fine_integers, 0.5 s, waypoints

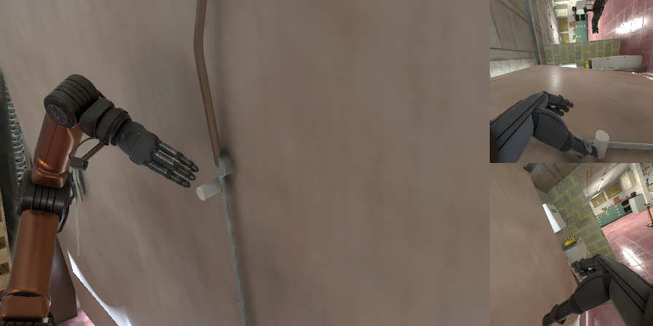R 487 -241 1212, 83 54 -16, 54 -84 -2, 81, tips 13 -10 103, 18 89 104, 3 90 105, -11 90 102. L 275 329 1410, 74 22 -64, -53 78 -34, 73, tips 13 4 105, 18 -81 106, 3 -82 105, -11 -82 102. Camera 524 -747 2106, -11 85 -52, 99 15 4
48680,-24137,121151,-20599,-5897,-17386,8060,1251,-1033,10330,1776,8897,10428,329,8961,10529,-1056,8988,10219,27466,32932,140979,-8310,21098,-897,7272,1276,381,10479,1763,-8095,10589,338,-8207,10532,-1051,-8237,10224

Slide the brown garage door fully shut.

48691,-24123,121158,-20595,-5891,-17391,8060,1251,-1032,10330,1776,8897,10428,329,8961,10529,-1056,8988,10219,31974,36086,136514,-8318,21099,-911,4659,1325,-1637,10373,1763,-6980,10523,340,-7184,10484,-1050,-7332,10215
